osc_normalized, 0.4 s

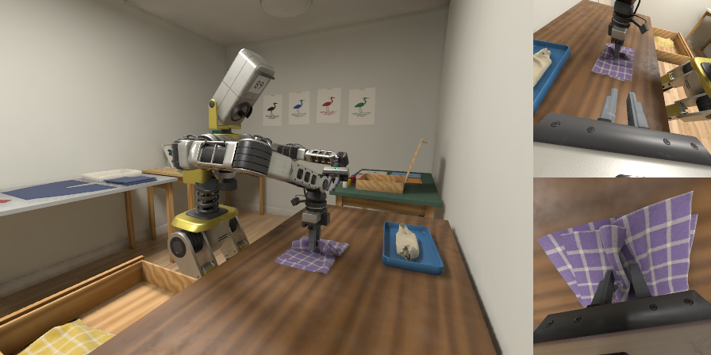R 420 -41 833, 0 0 -100, 7 100 0, 30. L 391 266 966, -1 -86 -51, -100 2 -2, 18. Base. Camera 666 -860 1203, -46 87 -17, 89 46 0

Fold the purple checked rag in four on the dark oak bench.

[0.000, -0.033, 0.228, -0.011, 0.004, -0.052, 0.46, 0.003, -0.041, -0.013, 0.159, -0.190, -0.120, 0.16, 0.000, 0.000, 0.000]
